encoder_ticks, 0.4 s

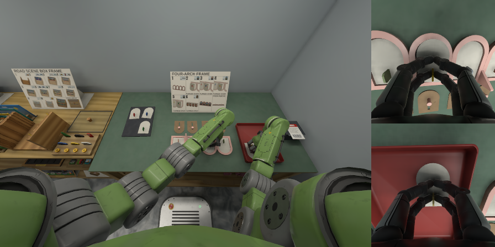R joints 33 -12 61 52 133 128 11, 427 -430 24, -3 0 -100, 0 100 0, 0, tips 18 -5 146, 18 8 146, -18 8 146, -18 -8 146. L joints -44 28 37 27 40 -124 -3, 464 -152 38, -6 14 -99, 0 99 14, 0, tips 18 7 146, 18 -6 146, -18 -9 146, -18 8 146. Torso joints 727. Base. Head 0 54. Camera 106 -3 754, 58 0 -81, 0 -100 0
2423,1909,2745,2636,3563,3500,2176,0,18,-5,146,18,8,146,-18,8,146,-18,-8,146,1547,2366,2467,2352,2499,641,2015,0,18,7,146,18,-6,146,-18,-9,146,-18,8,146,727,0,0,2048,2048,2666

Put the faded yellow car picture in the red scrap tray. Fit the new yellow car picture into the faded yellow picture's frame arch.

2423,1907,2743,2638,3566,3497,2178,18,18,-17,146,18,17,146,-18,16,146,-18,-16,147,1552,2373,2454,2355,2498,660,2000,0,18,5,145,18,-3,144,-18,-4,144,-18,3,144,727,0,0,2048,2048,2666
